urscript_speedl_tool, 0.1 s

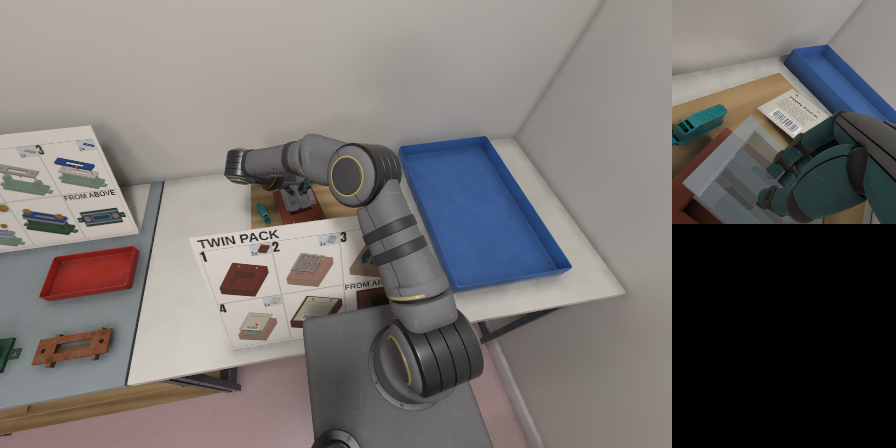R -110 638 517, -2 99 15, 93 -4 36, 7, tips 13 29 105, 18 49 105, 4 49 106. Base. Head -10 57. Camera 732, 0 84 54, 100 0 0

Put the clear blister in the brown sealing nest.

speedl(in_tool([0.001, 0.002, 0.012, 0.25, 0.05, -0.06]), a=5)
rq_move(255)
set_thumb([0.000, 0.000, 0.000])
set_index([0.000, 0.000, 0.000])
set_middle([0.000, 0.000, 0.000])
set_base([0.000, 0.000, 0.00])
set_head([0.00, 0.00])
